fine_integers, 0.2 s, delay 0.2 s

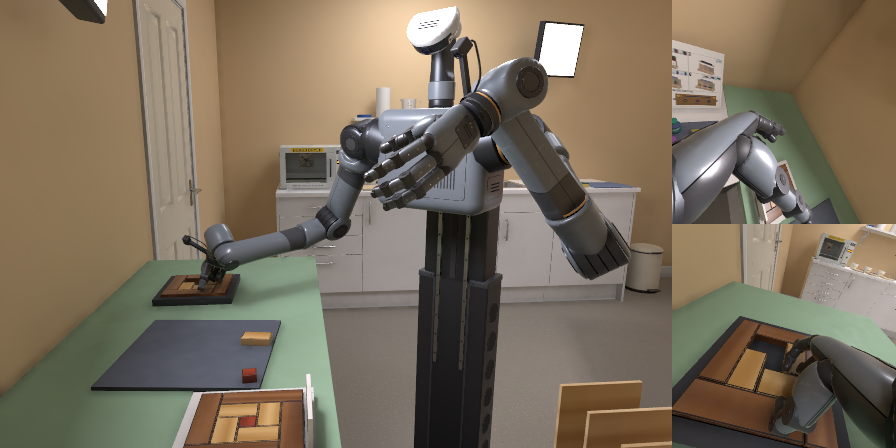R 299 -654 29, 25 -29 -92, -83 -55 -5, 23, tips 17 20 108, 26 74 109, 6 45 64, -14 43 56. L 585 180 469, 25 -87 -43, -84 -42 35, 96, tips 17 13 122, 29 -106 123, 6 -107 125, -18 -107 121. Base. Camera 1163 552 524, -77 -61 -20, -62 78 0
29947,-65400,2950,25932,-14092,5458,2275,1677,1984,10771,2640,7351,10929,560,4467,6374,-1359,4316,5644,58477,17991,46883,19343,-9292,8973,9600,1685,1262,12196,2906,-10595,12350,560,-10687,12460,-1799,-10704,12098,0,0,0

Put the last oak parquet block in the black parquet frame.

30094,-64990,3723,26149,-13776,5490,2857,1664,1576,10771,2652,7778,10928,560,4388,7376,-1338,4065,6460,58474,17964,46888,19344,-9294,8973,9600,1683,1262,12196,2906,-10595,12350,560,-10686,12460,-1800,-10704,12098,5,-1,1
